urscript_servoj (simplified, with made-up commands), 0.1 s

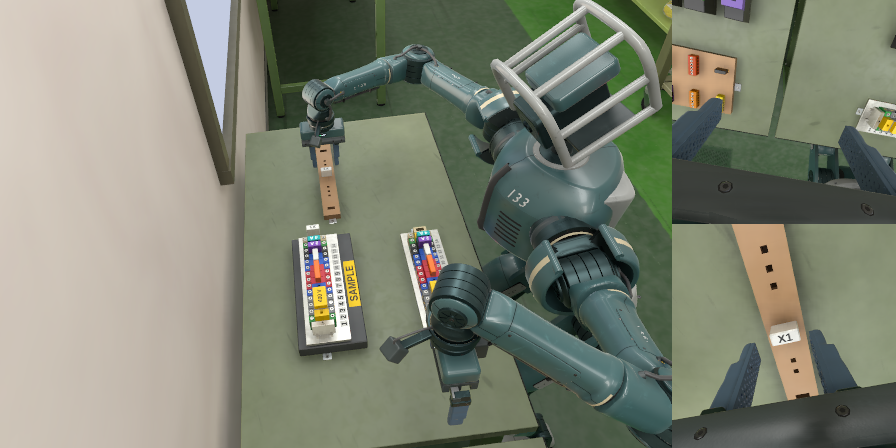R joints 94 63 -88 94 -88 96 -59, 472 -361 69, 0 -1 -100, 100 0 0, 47. L joints 165 69 -132 101 -61 115 -152, 337 401 279, 0 -1 -100, -1 -100 1, 110. Torso joints 260. Base. Camera 481 772 1028, -1 -68 -73, -99 9 -7
right: servoj([1.6384, 1.1070, -1.5294, 1.6471, -1.5362, 1.6738, -1.0297])
right: rq_move(146)
left: servoj([2.8814, 1.2126, -2.3039, 1.7553, -1.0712, 2.0121, -2.6514])
left: rq_move(0)
set_torso([0.260])
set_base([0.000, 0.000, 0.0000])

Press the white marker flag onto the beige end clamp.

right: servoj([1.6258, 1.1085, -1.5330, 1.6460, -1.5435, 1.6589, -1.0285])
set_base([0.000, 0.000, -0.0001])
